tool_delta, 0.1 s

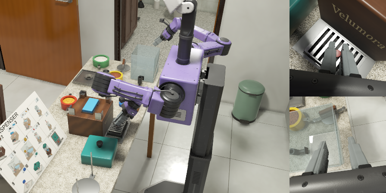R 126 982 2042, -65 74 17, 25 0 97, 40. L -88 1140 1380, -61 77 -19, -29 0 96, 13. Base. Camera 1206, 3 57 82, 100 -5 0

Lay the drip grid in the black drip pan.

R500500500 L496500504501500499487 B500500500
